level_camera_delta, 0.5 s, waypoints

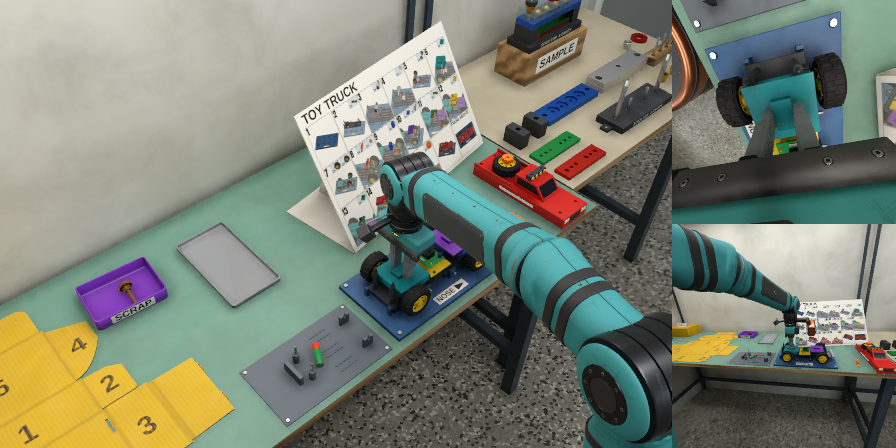R 121 1023 935, 0 100 0, -65 0 76, 23. Camera 1098, -1 70 72, 100 1 0

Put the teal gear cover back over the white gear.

R501497501500500500513
